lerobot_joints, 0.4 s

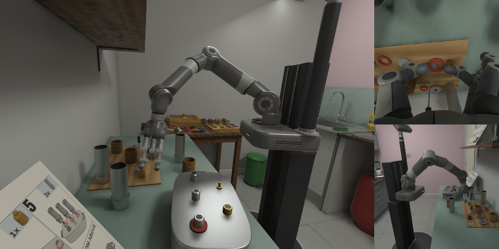R joints 28 53 60 105 -75 58 -53, 614 167 79, 13 7 -99, -12 99 5, 31, tips 0 -28 158, 30 107 170, 0 26 159, -30 107 170. Torso joints 743. Base. Camera 446 896 419, 2 -97 -24, -100 -3 4
{"j1.pos": 27.6, "j2.pos": 52.6, "j3.pos": 59.6, "j4.pos": 104.8, "j5.pos": -75.4, "j6.pos": 58.1, "j7.pos": -53.3, "grip.pos": 20, "thumb_x.pos": 0.0, "thumb_y.pos": -28.2, "thumb_z.pos": 157.6, "index_x.pos": 30.3, "index_y.pos": 106.7, "index_z.pos": 169.8, "middle_x.pos": 0.0, "middle_y.pos": 26.0, "middle_z.pos": 159.5, "ring_x.pos": -30.3, "ring_y.pos": 106.6, "ring_z.pos": 170.2, "t1.pos": 742.9, "forward.pos": 0.0, "left.pos": 0.0, "turn_left.pos": 0.0}

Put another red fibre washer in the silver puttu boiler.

{"j1.pos": 23.1, "j2.pos": 46.8, "j3.pos": 62.1, "j4.pos": 106.3, "j5.pos": -73.6, "j6.pos": 62.5, "j7.pos": -34.9, "grip.pos": 10, "thumb_x.pos": 0.0, "thumb_y.pos": -25.2, "thumb_z.pos": 156.6, "index_x.pos": 30.3, "index_y.pos": 101.2, "index_z.pos": 173.3, "middle_x.pos": 0.0, "middle_y.pos": 20.5, "middle_z.pos": 158.0, "ring_x.pos": -30.3, "ring_y.pos": 101.6, "ring_z.pos": 172.7, "t1.pos": 742.7, "forward.pos": 0.0, "left.pos": 0.0, "turn_left.pos": 0.0}
